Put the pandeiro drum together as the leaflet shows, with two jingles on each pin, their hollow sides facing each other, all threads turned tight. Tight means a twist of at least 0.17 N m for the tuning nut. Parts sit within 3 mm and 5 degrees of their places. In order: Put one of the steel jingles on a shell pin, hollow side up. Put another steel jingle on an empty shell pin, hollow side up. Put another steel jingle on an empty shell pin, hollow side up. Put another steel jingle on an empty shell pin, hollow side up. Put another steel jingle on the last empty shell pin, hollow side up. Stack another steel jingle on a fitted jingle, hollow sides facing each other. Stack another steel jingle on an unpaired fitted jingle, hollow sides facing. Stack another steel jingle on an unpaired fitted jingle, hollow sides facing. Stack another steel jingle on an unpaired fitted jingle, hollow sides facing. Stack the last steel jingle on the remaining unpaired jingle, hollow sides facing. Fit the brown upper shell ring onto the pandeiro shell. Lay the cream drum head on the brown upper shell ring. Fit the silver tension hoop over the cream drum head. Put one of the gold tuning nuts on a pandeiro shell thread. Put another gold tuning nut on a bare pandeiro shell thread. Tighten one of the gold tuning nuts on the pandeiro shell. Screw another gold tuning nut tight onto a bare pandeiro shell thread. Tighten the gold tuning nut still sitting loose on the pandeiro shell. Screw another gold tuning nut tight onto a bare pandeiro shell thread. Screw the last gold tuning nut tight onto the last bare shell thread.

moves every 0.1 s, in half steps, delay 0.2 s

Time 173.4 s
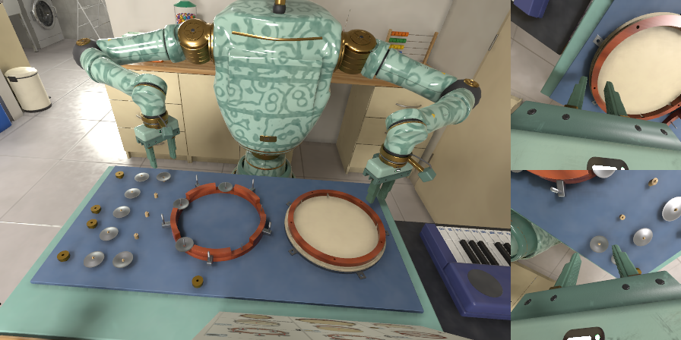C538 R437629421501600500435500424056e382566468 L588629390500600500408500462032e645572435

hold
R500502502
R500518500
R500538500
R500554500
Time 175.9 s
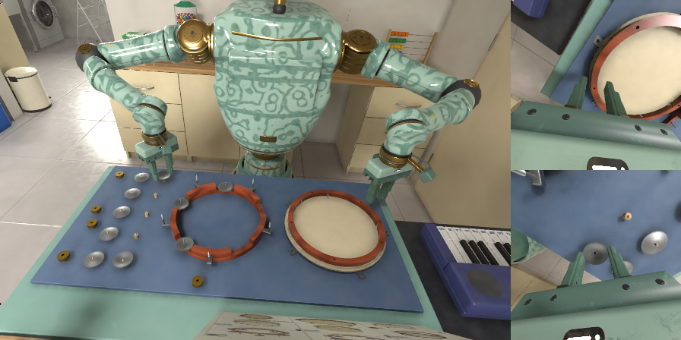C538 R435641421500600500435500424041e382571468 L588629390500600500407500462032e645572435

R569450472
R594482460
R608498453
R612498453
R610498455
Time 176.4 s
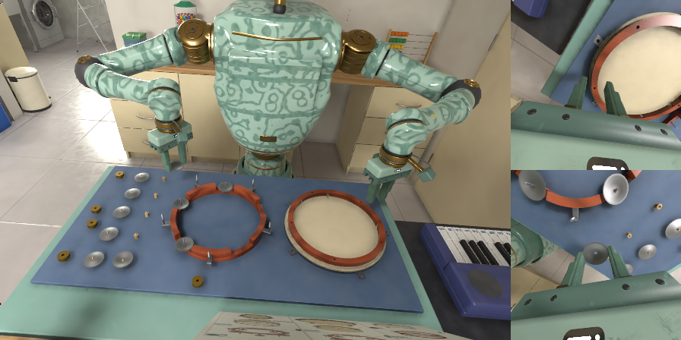C538 R451629415500600500435500424041e387575455 L588629390500600500408500462032e645572435

R610498455
R610498455
R610498455
R610500453
R610500455e603508442
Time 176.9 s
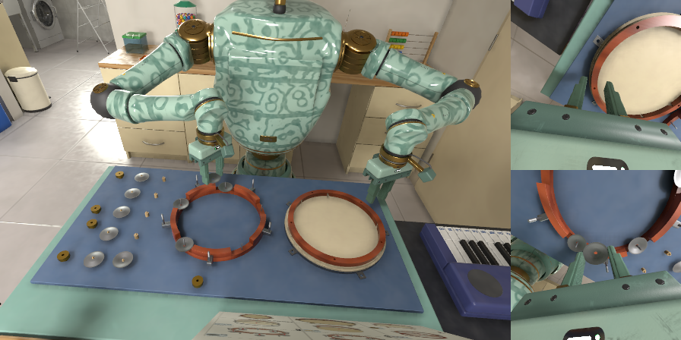C538 R480629403499600501435500424041e409583425 L588629390500600500407500462032e645572435

R608498455e604510453
R600498458
R579500466
R556500477
R527500488
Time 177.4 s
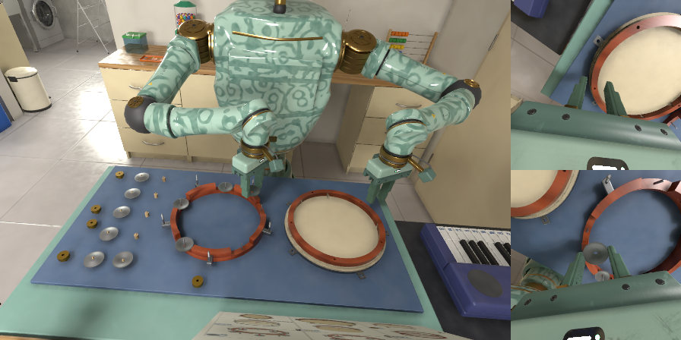C538 R507629392499600501435500424041e436584410 L588629390500600500407500462032e645572435

R508500497
hold
hold
R498526500
R498552500
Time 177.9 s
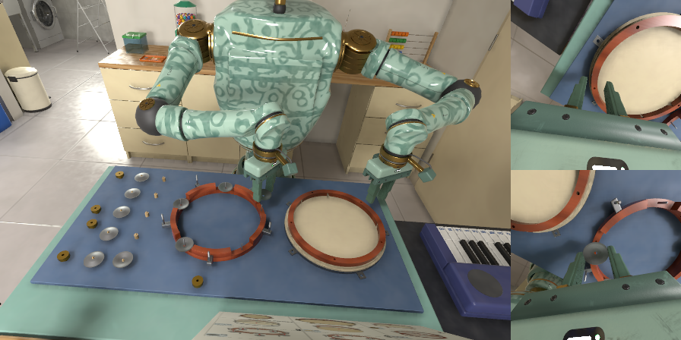C538 R512629389500600500435500424041e443584408 L588629390500600500407500462032e645572435

R498558502e502548520
R500546502
R500536502
R500530502
R498518500
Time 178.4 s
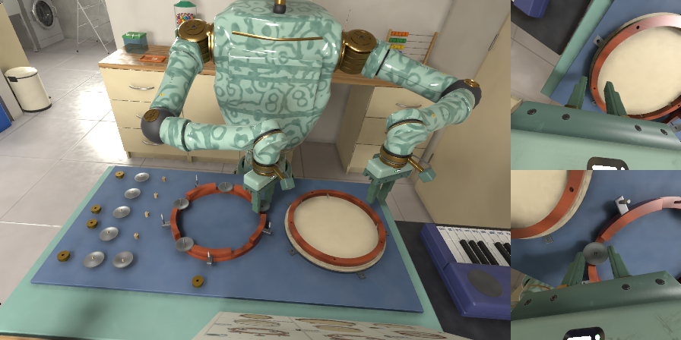C538 R512640389500600500435500424041e444592411 L588629390500600500408500462032e645572435

R500506500500500500515
hold
R500498502
hold
hold
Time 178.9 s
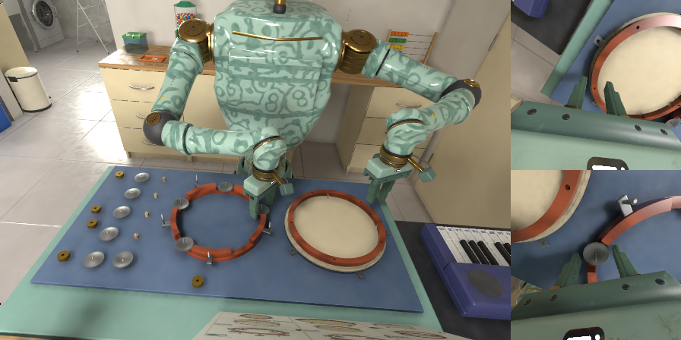C538 R512644389500600500435500424056e444594413 L588629390500600500408500462032e645572435

hold
R500472500
R496444498
R477428488
R450432476500498500500
R419456459e441476507
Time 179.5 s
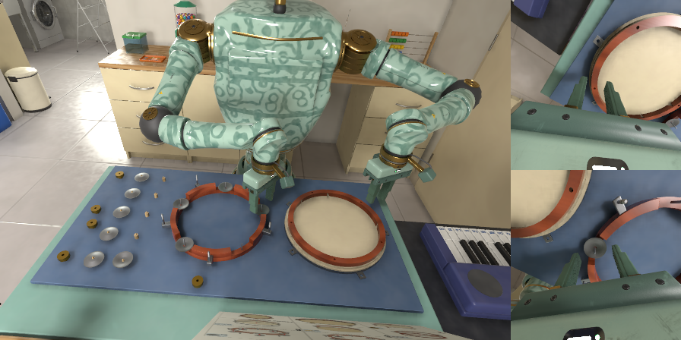C538 R512636389500600500435500424056e443590411 L588629390500600500407500462032e645572435

R398482447500496500500e434498521
R388498442502496500500e433506529
R389500440500496500500
R387500440500496500500
R387500440500496502500
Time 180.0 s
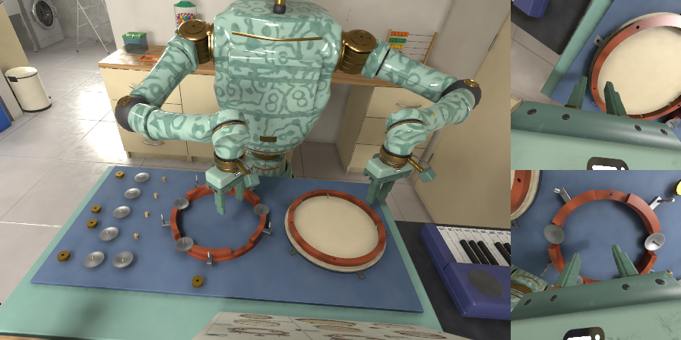C538 R489629377500600500437501422056e429585413 L588629390500600500407500462032e645572435

R387500440500496502500
R387500440
R387500440498496500500
R389498440498496502500e491500507
R392498443498496502500
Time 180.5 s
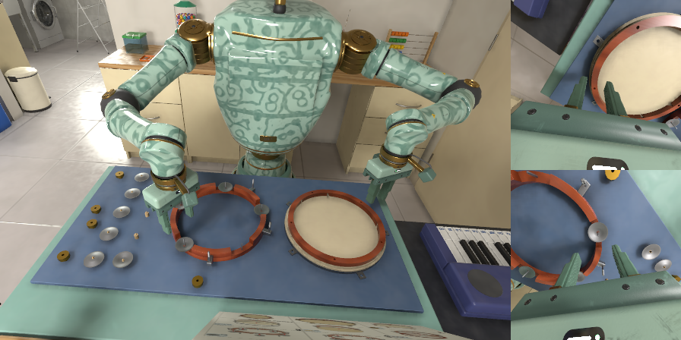C538 R459629361500600501440501420056e418584419 L588629390500600500408500462032e645572435

R398500445
R417500457498498502500
R442500469498498502500
R469498483
hold
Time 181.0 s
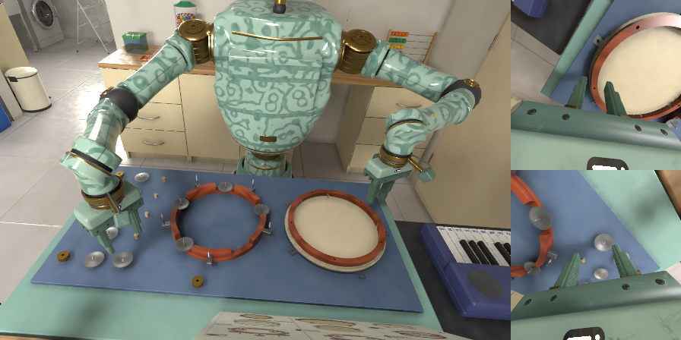C538 R434629348501600501442501418056e418582418 L588629390500600500407500462032e645572435

hold
hold
hold
hold
R500498500
hold
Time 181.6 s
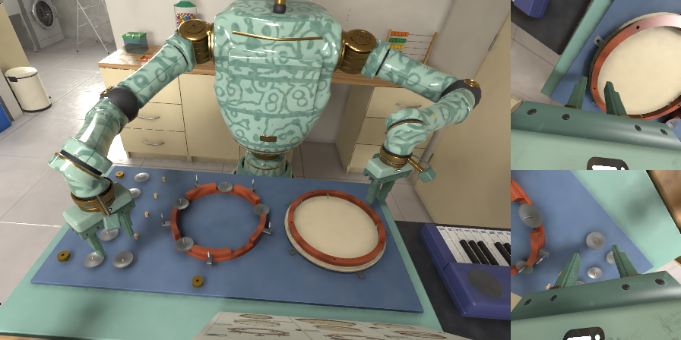C538 R432629346500600500442500418056e418581418 L588629390500600500407500462032e645572435

R502498500
R502498500
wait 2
R500516502
R500536502
R500556502
R500560502
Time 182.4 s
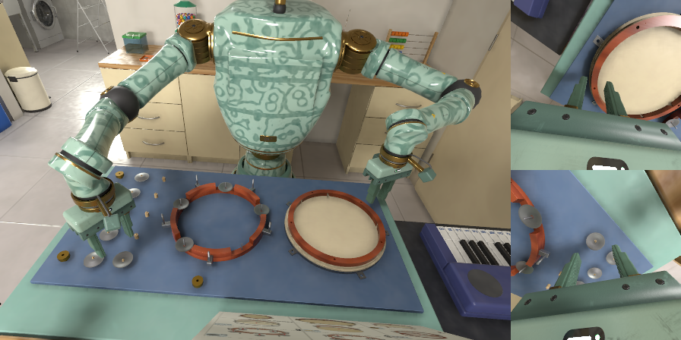C538 R432630346500600500442500418056e419582417 L588629390500600500407500462032e645572435

R500552502
R500538502
R500518500
hold
hold
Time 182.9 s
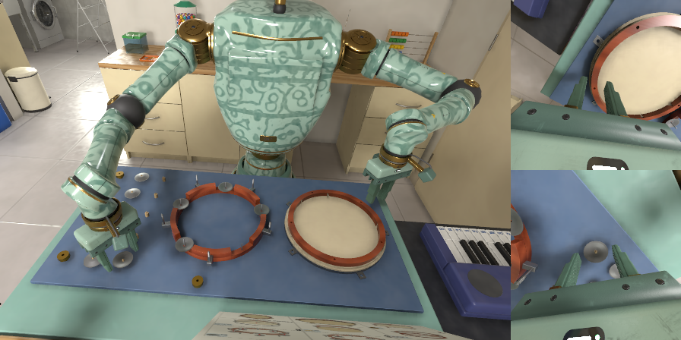C538 R432643346500600500442500418056e421587418 L588629390500600500407500462032e645572435

R500498502500500500460
R500500502500500500460
R500500502500500500460
R500500500500500500490
R500500500500500500490
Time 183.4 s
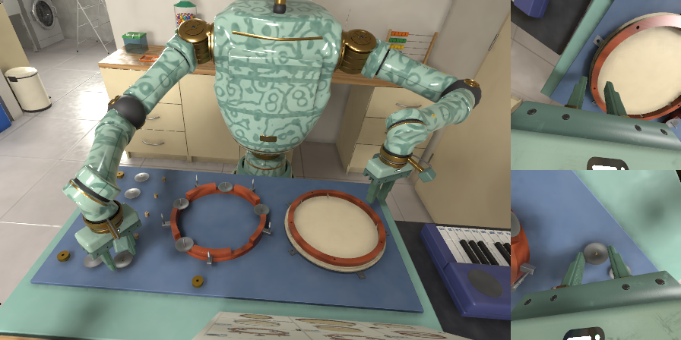C538 R432644346500600500442500418041e421587418 L588629390500600500408500462032e645572435

R500500500500500500490
hold
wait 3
R500476502
R504450502
R516426503500496500500
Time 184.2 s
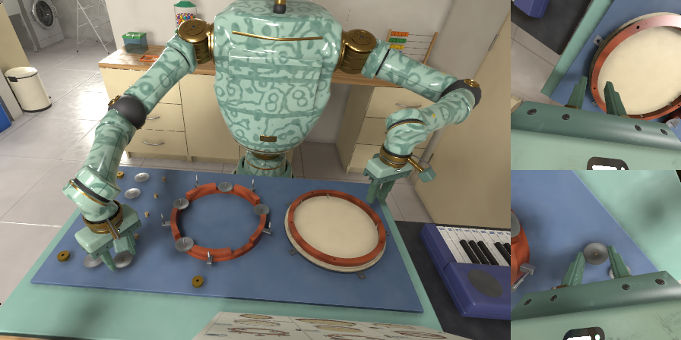C538 R432644346500600500442500418041e421587418 L588629390500600500407500462032e645572435

R536424505500490500500
R569448510500482500500
R599478514502476500500
R615498518502472500500
R619500518502470498500
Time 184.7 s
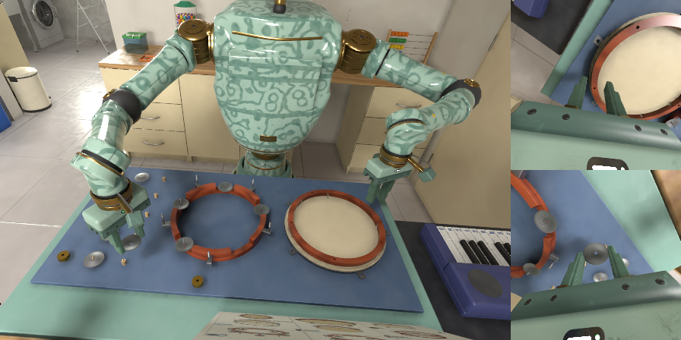C538 R442629348500600499450499413041e420583417 L588629390500600500408500462032e645572435

R617500520500470498500
R615498518500470498500
R615498518500470500500
R615498518500472500500
R611498517500472500500
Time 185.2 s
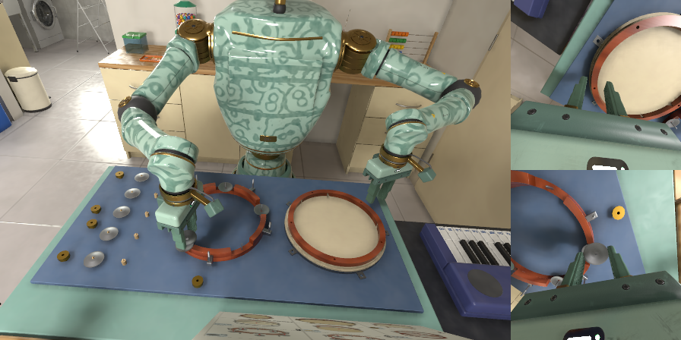C538 R472629352500600500475500403041e431585413 L588629390500600500407500462032e645572435

R605498517500474498500
R583498513500478498500
R555500509500486498500
R530500505
R510498503498498500500
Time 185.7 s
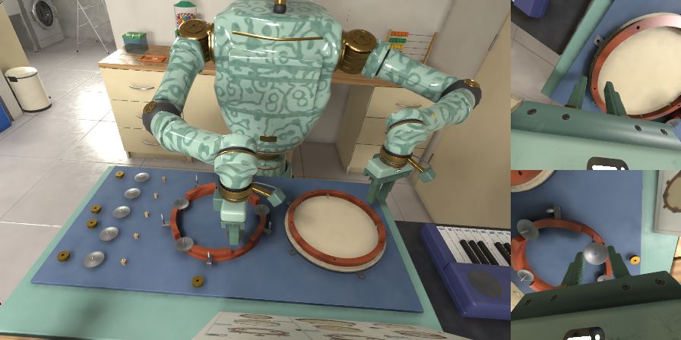C538 R498629356500600500497500400041e447585408 L588629390500600500407500462032e645572435

hold
hold
hold
hold
R500526500
R500552500
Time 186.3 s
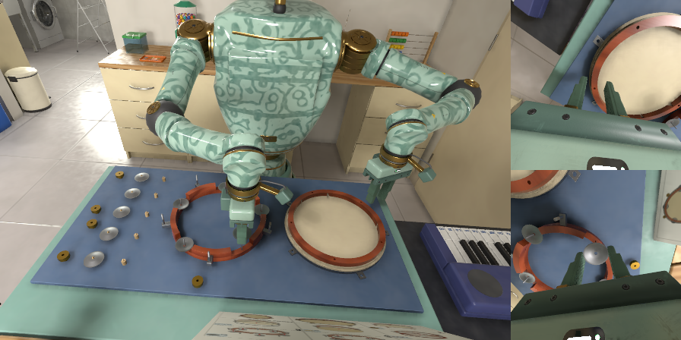C538 R500629356500600500498500400041e449585408 L588629390500600500408500462032e645572435

R502558502
R502546500500500500500
R500536500
R500530502
R500518502
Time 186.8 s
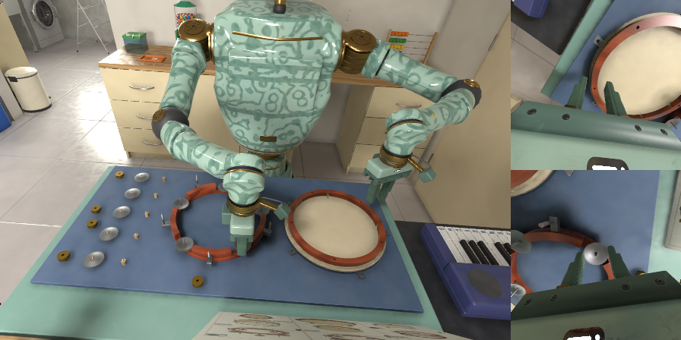C538 R500640356500600501499501400041e451590410 L588629390500600500408500462032e645572435

R500506502500500500515
hold
hold
R500498500
hold
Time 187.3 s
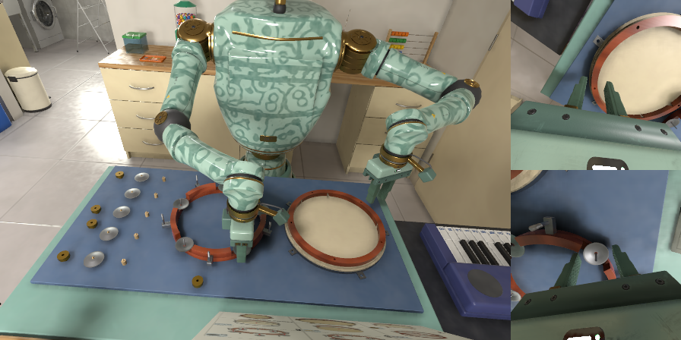C538 R500644356500600501499501400056e452592410 L588629390500600500408500462032e645572435

hold
R500474500
R496448502
R478428504
R451430506
R419452509500500500500e427488508
R395482513e414504523
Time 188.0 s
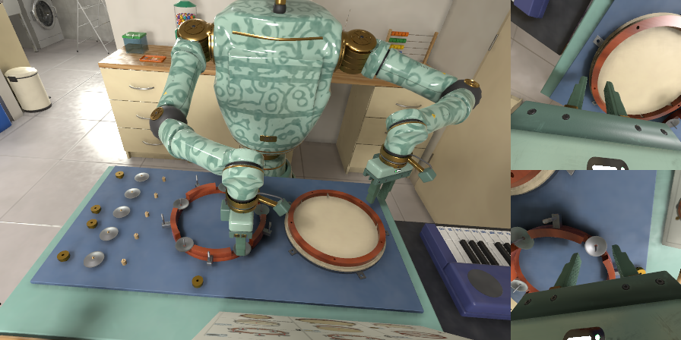C538 R499635357500600500499500400056e449588409 L588629390500600500408500462032e645572435

R378498514e407510534
R376500514
R376500516
R378500516
R378500516
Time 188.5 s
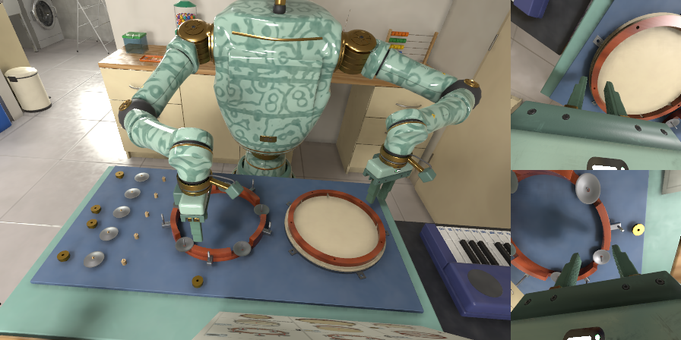C538 R473629359500600500499500400056e428588415 L588629390500600500408500462032e645572435

R378498514
R380498514e444500547
R382500514
R384500514
R388498515
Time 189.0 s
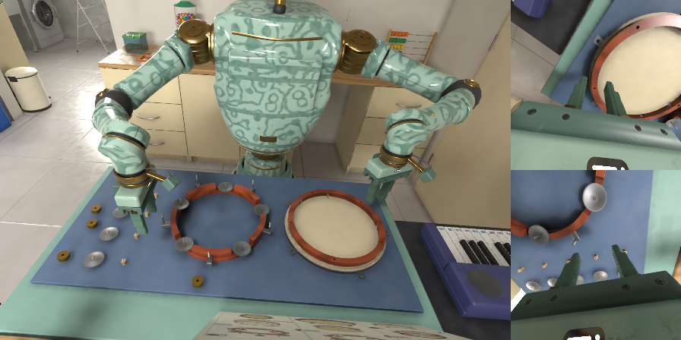C538 R441629363501600500499500400056e409587427 L588629390500600500408500462032e645572435

R413498513
R439500509
R470498503
R488498501
hold
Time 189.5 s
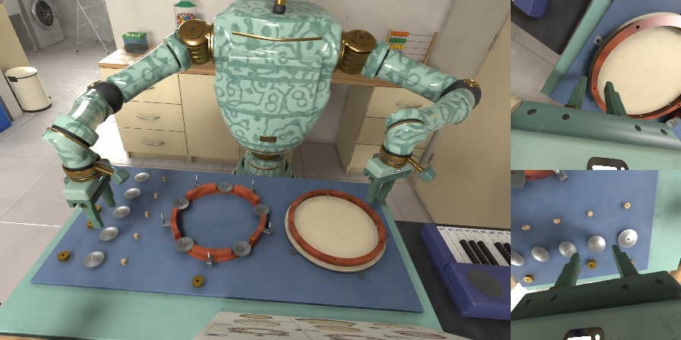C538 R417629366501600500499500400056e400585436 L588629390500600500408500462032e645572435

hold
R502520500
R502542502
R500562502
R500566500
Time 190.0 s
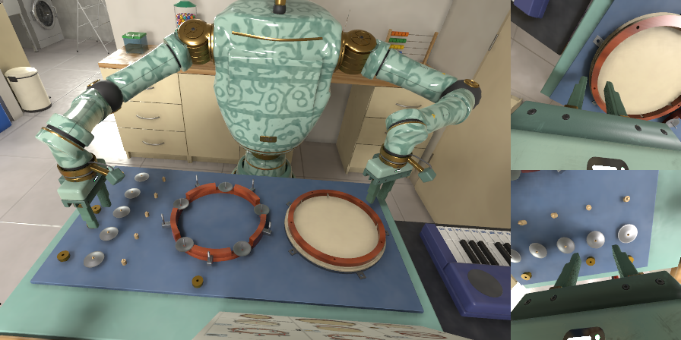C538 R415630366500600500499500400056e400586436 L588629390500600500407500462032e645572435

R500560500
R500544502
R500522502
hold
hold
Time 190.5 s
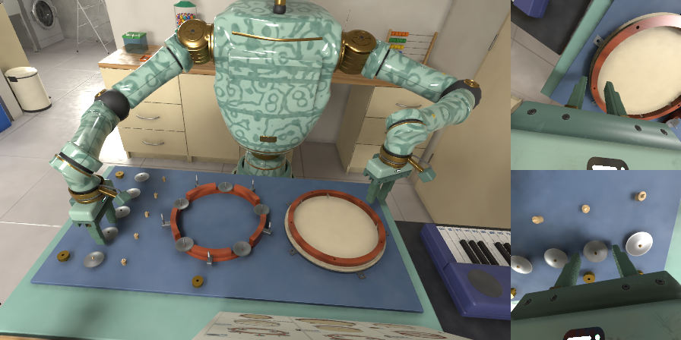C538 R415645366500600501499501400056e403592437 L588629390500600500407500462032e645573435

R500500502500500500460
R500500502500500500460
R500498500500500500460
R500498500500500500490
R500498500500500500490
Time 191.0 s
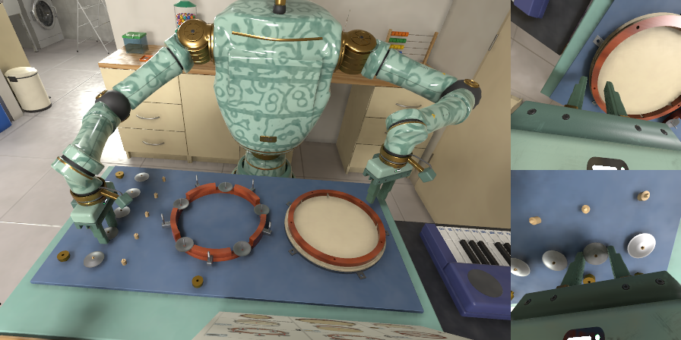C538 R415646366500600501499501400041e403593438 L588629390500600500408500462032e645572435

R500500502498500500490
hold
R500498502500500500500
R500498500
hold
hold
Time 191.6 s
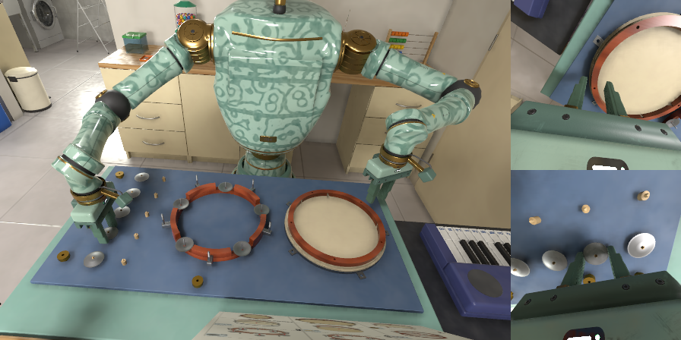C538 R415646366500600500499500400041e403593438 L588629390500600500408500462032e645572435

hold
R502472502
R504442500
R518418498
R539416495
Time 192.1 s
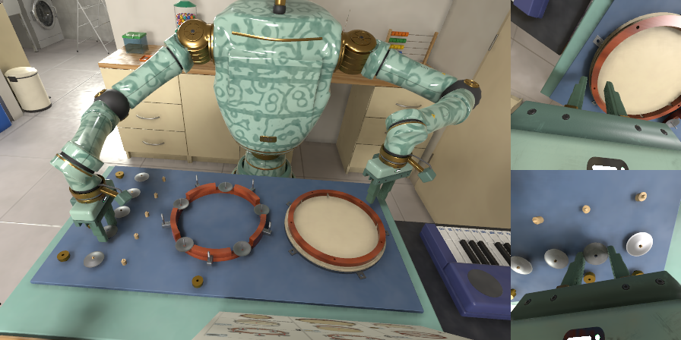C538 R415642366500600500499500400041e403592438 L588629390500600500407500462032e645573435

R577444488
R610476483e542502453
R628496481
R628500481
R626498480
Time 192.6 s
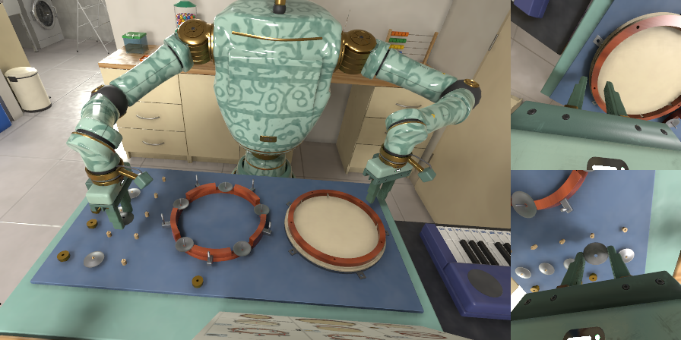C538 R433629363500600500498500400041e405586431 L588629390500600500408500462032e645572435

R620498482
R596498486
R567500490
R535500495
hold
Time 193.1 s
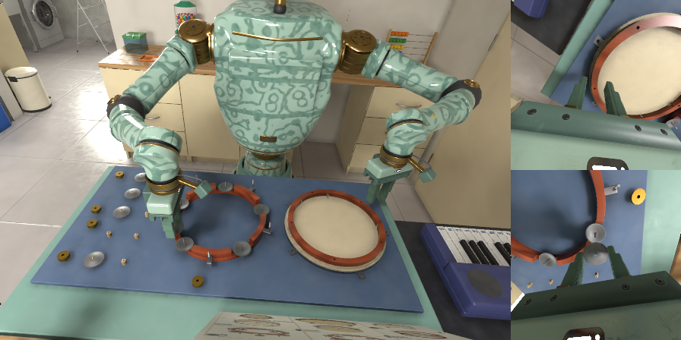C538 R462629359500600500499500400041e421587418 L588629390500600500407500462032e645572435

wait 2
R500498502
R500502502
R500520502
R500542500
R500552500e513536511
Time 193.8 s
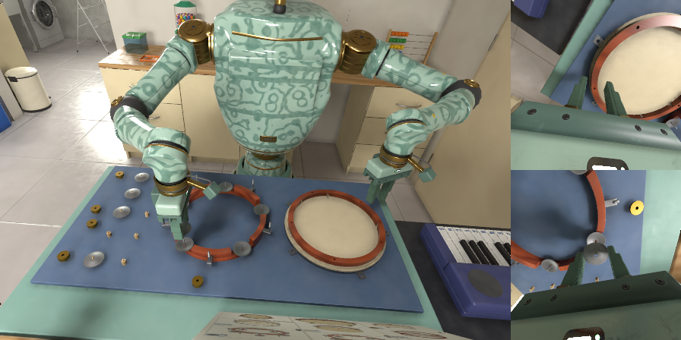C538 R465629358500600500499500400041e424587417 L588629390500600500408500462032e645572435

R500552500
R500540502
R500528502
R500514502
R500506502500500500515
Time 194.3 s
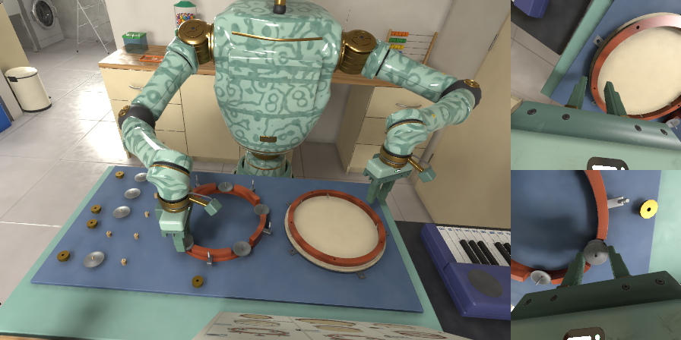C538 R465641358500600500499500400041e426594419 L588629390500600500408500462032e645572435

hold
hold
R500498500
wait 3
R500470502
R494442503500502500500
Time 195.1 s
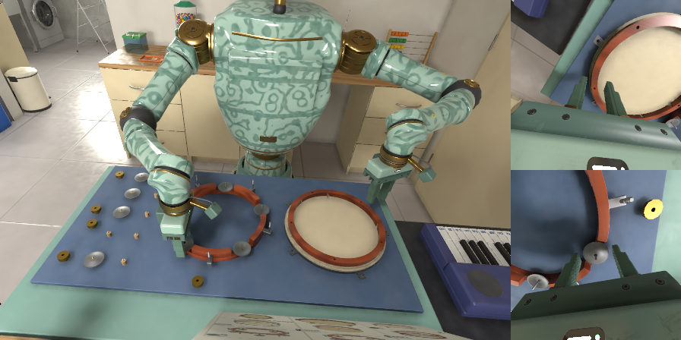C538 R465643358500600500499500400056e427595419 L588629390500600500408500462032e645572435

R469428515500512500500
R441438533500524500500
R409462551500536500500
R391484561500544500500
R384496565502548500500
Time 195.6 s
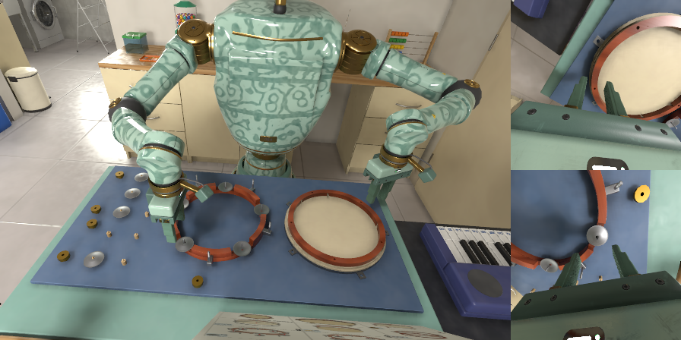C538 R459631361500600500490500400056e418589420 L588629390500600500407500462032e645572435

R384500567502550500500e419482585
R386500565502548500500e428480588
R391500561502544500500e437474587
R409498551502536500500e452474570
R437498537502526500500
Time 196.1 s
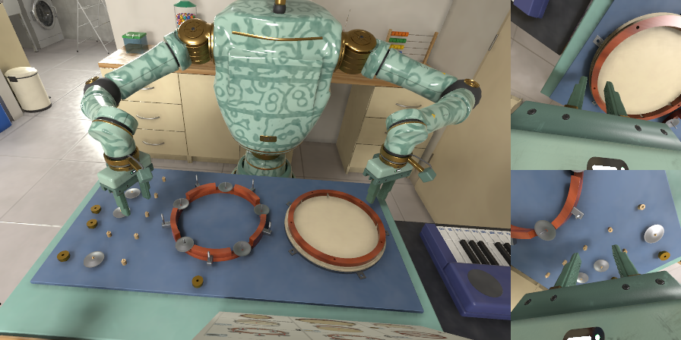C538 R430629377500600499451499413056e396583441 L588629390500600500408500462032e645572435

R468498519500514500500
R487500507
hold
hold
R500520500
